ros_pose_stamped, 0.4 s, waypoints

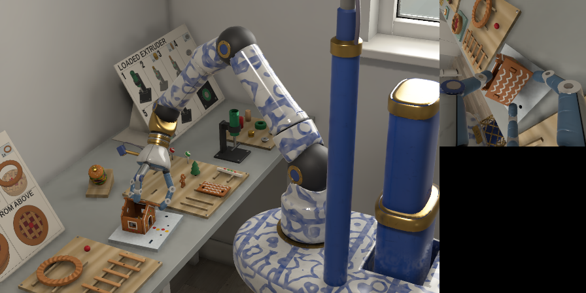R 508 45 55, -8 66 -75, 11 -74 -66, 78, tips 0 -48 146, 40 24 146, -40 24 146. Base. Camera -475 1357 1085, 44 -76 -48, -88 -48 -4
pose: {position: {x: 0.5078, y: 0.0449, z: 0.0548}, orientation: {x: -0.932, y: -0.065, z: 0.019, w: 0.355}}
gripper: {position: 0.0782}
thumb: {thumb_x: 0.0000, thumb_y: -0.0477, thumb_z: 0.1463}
index: {index_x: 0.0402, index_y: 0.0236, index_z: 0.1464}
middle: {middle_x: -0.0404, middle_y: 0.0238, middle_z: 0.1463}
base: {forward: 0.0000, left: 0.0000, turn_left: 0.000}

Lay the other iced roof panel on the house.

pose: {position: {x: 0.5022, y: 0.0181, z: 0.0674}, orientation: {x: -0.940, y: -0.060, z: 0.018, w: 0.335}}
gripper: {position: 0.0790}
thumb: {thumb_x: 0.0000, thumb_y: -0.0475, thumb_z: 0.1461}
index: {index_x: 0.0402, index_y: 0.0239, index_z: 0.1465}
middle: {middle_x: -0.0404, middle_y: 0.0245, middle_z: 0.1461}
base: {forward: 0.0002, left: -0.0001, turn_left: 0.000}
